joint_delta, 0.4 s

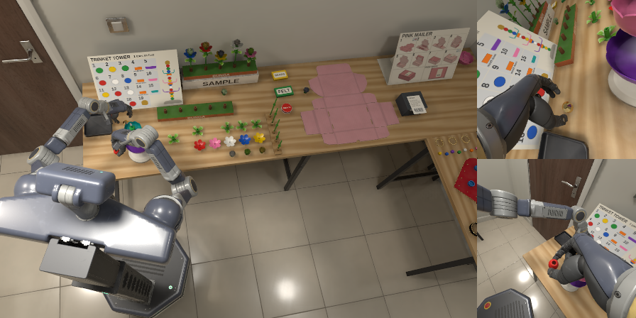R joints 0 43 -33 109 52 -99 23, 365 84 292, -32 28 -91, 65 76 1, 10, tips 16 28 125, 15 60 126, 7 45 65, -10 42 58, -22 41 53. L joints 34 54 -65 56 67 -55 -33, 632 182 69, 0 -1 -100, -76 65 0, 48, tips 15 -15 125, 23 -79 126, 6 -78 125, -10 -40 66, -21 -39 59. Torso joints 591. Base. Camera -198 -405 1685, 41 -1 -91, 17 -98 8

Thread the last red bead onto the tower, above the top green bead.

R576569569395588454385490t501507499i501493498m500500500r500500500l500500500 L500498499500494506505501t500501500i500500500m500500500r500500500l500500500
